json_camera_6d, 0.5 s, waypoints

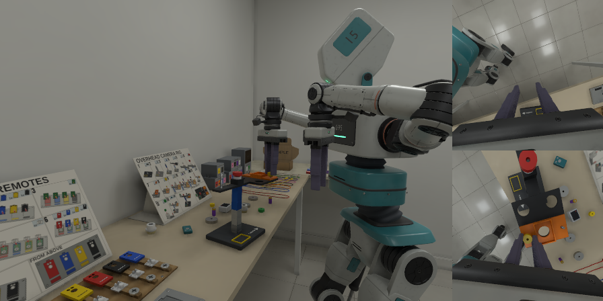R 176 83 1050, -1 100 9, -48 -9 87, 24. L 270 98 777, 1 99 12, -59 10 -80, 45. Base. Camera 429, 0 -99 -12
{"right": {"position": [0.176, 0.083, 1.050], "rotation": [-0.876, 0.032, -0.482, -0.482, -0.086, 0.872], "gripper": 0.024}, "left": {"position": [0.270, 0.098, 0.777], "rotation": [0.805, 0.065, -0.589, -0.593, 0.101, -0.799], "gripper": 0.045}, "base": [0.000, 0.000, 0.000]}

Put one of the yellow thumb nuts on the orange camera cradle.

{"right": {"position": [0.176, 0.084, 1.050], "rotation": [-0.839, -0.063, 0.540, 0.544, -0.068, 0.837], "gripper": 0.000}, "left": {"position": [0.270, 0.098, 0.777], "rotation": [0.805, 0.066, -0.589, -0.593, 0.101, -0.799], "gripper": 0.045}, "base": [0.000, 0.000, 0.000]}
